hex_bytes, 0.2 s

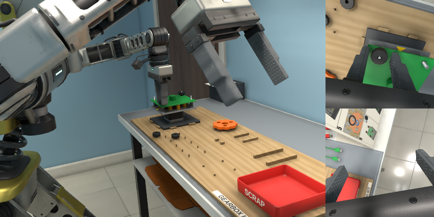R 108 89 403, 41 83 -38, -68 0 -73, 110. L -25 272 1084, 0 100 0, -38 -1 93, 34. Base. Camera 378, -2 27 96, 100 8 0

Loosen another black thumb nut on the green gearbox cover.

8008008008008008000007FF805805813808D9FAFF800800800
